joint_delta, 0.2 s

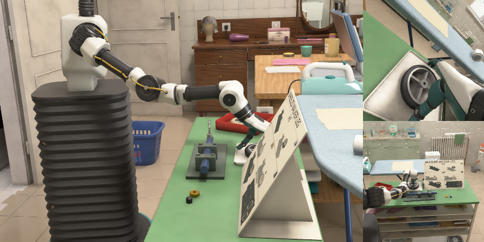R joints 55 27 43 22 -59 -9, 651 -507 21, 0 0 -100, 98 -20 0, 96, tips 15 -33 110, 21 126 110, 4 127 111, -12 127 108, -29 120 90. Torso joints 281. Base. Camera 322 -1998 588, 4 96 -29, 100 -5 -4

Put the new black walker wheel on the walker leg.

R501499490500511497500m500500500r500500500l499502497 B500500500
